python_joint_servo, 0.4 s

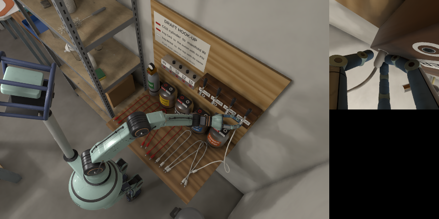R joints 26 38 76 45 -46 -35, 654 -471 388, 56 -83 10, -2 10 99, 17, tips 0 -30 145, 7 5 147, -9 5 147. Torso joints 227. Base. Camera 4 -505 1444, 36 33 -87, 68 -74 0
arm.servo_j([0.461, 0.666, 1.319, 0.778, -0.801, -0.616])
arm.gripper.move(0.017)
arm.move_thumb(0.000, -0.030, 0.145)
arm.move_index(0.007, 0.005, 0.147)
arm.move_middle(-0.009, 0.005, 0.147)
torso.move(0.227)
base.move(0.000, 0.000, 0.000)

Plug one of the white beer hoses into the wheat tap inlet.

arm.servo_j([0.454, 0.667, 1.313, 0.793, -0.802, -0.632])
arm.gripper.move(0.030)
arm.move_index(0.029, 0.010, 0.152)
arm.move_middle(-0.007, 0.003, 0.146)
